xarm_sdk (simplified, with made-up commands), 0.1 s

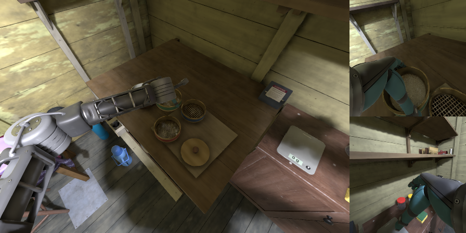R 425 -448 353, 64 -33 -69, -12 -93 34, 96, tips 15 -12 123, 21 106 124, 4 106 125, -13 107 122. L 679 107 120, 24 -26 -93, -75 -67 -1, 96, tips 15 23 117, 21 -115 119, 4 -116 120, -13 -113 118. Head 9 56. Camera 231 11 619, 56 9 -83, 16 -99 0
right.set_servo_cartesian([425.3, -448.5, 352.9, 153.9, -40.1, 9.9])
right.set_gripper_position(850)
right.move_thumb(14.9, -12.0, 123.1)
right.move_index(21.1, 105.6, 124.2)
right.move_middle(3.9, 106.3, 125.3)
right.move_ring(-12.6, 106.7, 121.6)
left.set_servo_cartesian([679.3, 106.5, 120.2, -179.4, -20.9, -48.5])
left.set_gripper_position(850)
left.move_thumb(14.9, 22.7, 117.3)
left.move_index(21.4, -115.0, 118.9)
left.move_middle(3.8, -115.5, 120.4)
left.move_ring(-12.6, -113.5, 117.6)
head.move(9.0, 55.7)

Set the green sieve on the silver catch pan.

right.set_servo_cartesian([425.4, -448.3, 352.8, 153.9, -40.0, 9.8])
left.set_servo_cartesian([702.5, 159.8, 122.1, -179.2, -21.1, -44.5])
left.move_thumb(13.5, -4.7, 124.3)
left.move_index(19.4, -93.3, 124.8)
left.move_middle(5.6, -102.8, 122.6)
left.move_ring(-11.6, -106.3, 120.0)
